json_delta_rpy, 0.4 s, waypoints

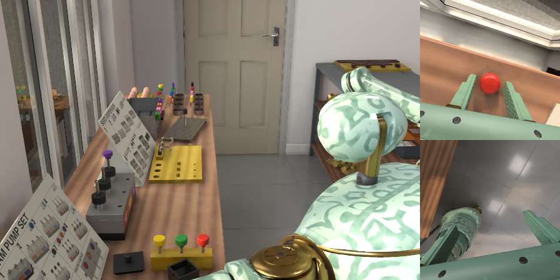R 404 -429 253, 0 0 -100, 0 -100 0, 110. L 484 693 9, 6 9 -99, 81 -59 0, 47. Base. Camera -292 727 807, 70 -61 -37, -66 -76 0

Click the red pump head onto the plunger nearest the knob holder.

{"right": {"position": {"x": -0.1, "y": -0.1, "z": 0.0}}, "left": {"position": {"x": -0.1, "y": 0.3, "z": -6.3}, "rotation": {"roll": 0.0, "pitch": -0.1, "yaw": 0.0}}}
